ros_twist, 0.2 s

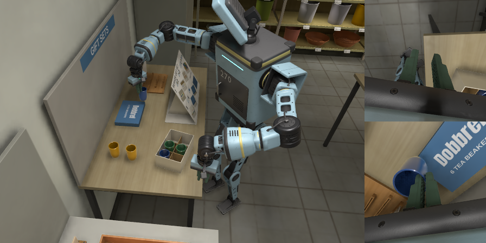R 460 -421 141, -5 -1 -100, 96 27 -5, 5. L 494 346 157, 0 0 -100, 63 -78 0, 24. Base. Camera 964 920 1162, -39 -63 -67, -86 51 2

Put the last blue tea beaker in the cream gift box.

right_twist: {linear: {x: 0.017, y: 0.269, z: 0.056}, angular: {x: -0.02, y: -0.02, z: -0.21}}
right_gripper: {position: 0.000}
left_twist: {linear: {x: 0.000, y: 0.000, z: 0.000}, angular: {x: 0.00, y: 0.00, z: 0.00}}
left_gripper: {position: 0.024}
cmd_vel: {linear: {x: 0.000, y: 0.000}, angular: {z: 0.00}}
